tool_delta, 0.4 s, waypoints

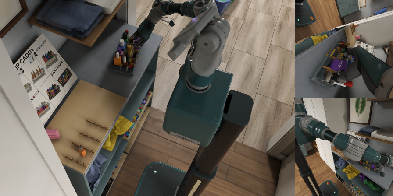R 22 1230 1151, -54 84 10, -21 -2 -98, 37, tips 14 20 124, 24 71 125, 6 72 125, -10 43 56, -22 42 51. Base. Camera 1321, 5 84 54, 100 -6 0

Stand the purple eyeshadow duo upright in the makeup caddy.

R513500518500500500486t502514497i499493499m499494498r500499500l501499501 B500500500
